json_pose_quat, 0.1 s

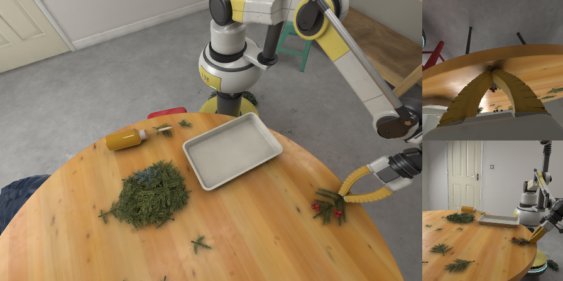R 256 725 11, 55 -18 -82, 31 95 0, 0. Camera 644 558 649, -32 -38 -87, -72 69 -4
{"arm": {"position": [0.256, 0.725, 0.011], "rotation": [0.300, 0.152, 0.941, -0.047], "gripper": 0.000}}

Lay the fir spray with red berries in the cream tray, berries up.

{"arm": {"position": [0.246, 0.729, 0.009], "rotation": [0.294, 0.151, 0.943, -0.048]}}
